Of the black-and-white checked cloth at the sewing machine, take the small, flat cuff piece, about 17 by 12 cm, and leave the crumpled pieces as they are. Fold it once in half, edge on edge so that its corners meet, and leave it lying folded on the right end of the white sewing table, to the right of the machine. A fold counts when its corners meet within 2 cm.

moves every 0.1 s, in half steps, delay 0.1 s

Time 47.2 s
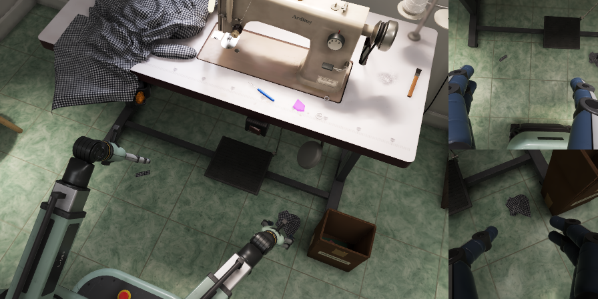C561 R558865360539582542573500432070t500456645i512543646m488543647e518808317 L423787402518588543593500462126t500575645i512426647m488426647e404743355

R500554500e500556500 L497554501e500556500
R500556500e500558500 L498558499e500560500
R500554500e500556500 L500554500e501556498
R500548500e500552500 L500548500e502552501
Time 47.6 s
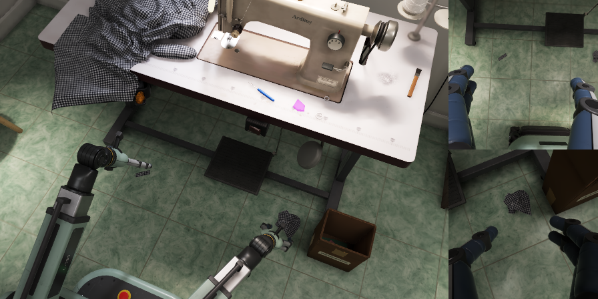C561 R558874360539582542573500432070t500456645i512543646m488543647e518817317 L423797402518588543593500462126t500575645i512426647m488426647e403753355

R500542500e500546500 L500540500e502544501
R500534500e500536500 L500534500e500536500
R500524500e500528500 L500524500e502526501
R500516500 L500516500
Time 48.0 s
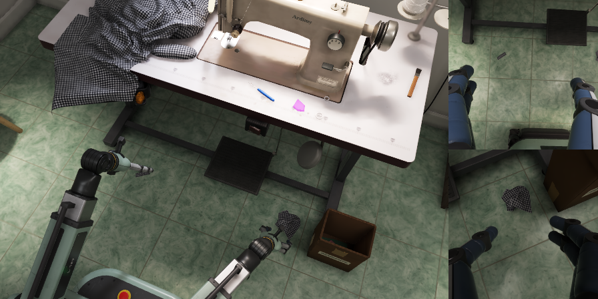C561 R558881360539582542573500432070t500456645i512543646m488543647e518824317 L423803402518588543593500462126t500575645i512426647m488426647e404759355

L500510500
hold
hold
hold
